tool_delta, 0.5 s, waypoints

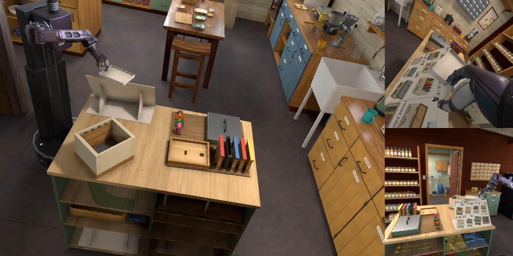R -373 1018 1603, 5 100 -2, 91 -5 -40, 37, tips 12 14 104, 19 64 105, 5 64 105, -9 36 47, -18 35 42. Base. Camera 1327, 11 65 75, 99 -17 0

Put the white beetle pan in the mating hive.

R299478516499498534485t502526493i500486497m499487496r500500500l500500500 B500500500
